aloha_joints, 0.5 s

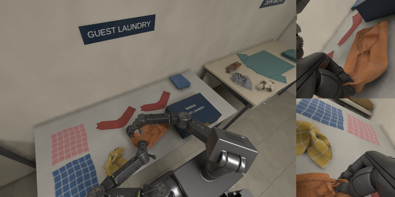R joints 72 -1 -85 63 80 -54 2, 517 171 107, -18 1 -98, 46 89 -7, 0, tips 14 32 106, 19 44 106, 4 40 106, -10 38 102, -23 40 92. L joints 54 62 -84 140 20 -61 61, 395 123 108, 13 -5 -99, -86 48 -13, 1, tips 13 -29 105, 18 -42 106, 5 -44 105, -11 -39 102, -24 -40 92. Torso joints 742. Base. Camera 86 314 1116, 54 -34 -77, -49 -87 5
[0.942, 1.078, -1.468, 2.448, 0.356, -1.063, 1.057, 0.01, 0.013, -0.029, 0.105, 0.018, -0.042, 0.106, 0.005, -0.044, 0.105, -0.011, -0.039, 0.102, -0.024, -0.040, 0.092, 1.260, -0.023, -1.477, 1.108, 1.391, -0.940, 0.040, 0.00, 0.014, 0.032, 0.106, 0.019, 0.044, 0.106, 0.004, 0.040, 0.106, -0.010, 0.038, 0.102, -0.023, 0.040, 0.092, 0.742, 0.000, 0.000, 0.000]

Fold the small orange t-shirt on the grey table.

[1.121, 0.845, -1.461, 2.383, 0.575, -1.218, 0.985, 0.00, 0.020, -0.075, 0.073, 0.014, -0.015, 0.089, 0.004, -0.030, 0.098, -0.011, -0.039, 0.102, -0.023, -0.039, 0.092, 1.289, 0.164, -1.396, 1.246, 1.494, -1.019, -0.127, 0.00, 0.020, 0.078, 0.072, 0.014, 0.014, 0.088, 0.005, 0.026, 0.097, -0.010, 0.039, 0.102, -0.023, 0.039, 0.092, 0.741, 0.000, 0.000, 0.000]
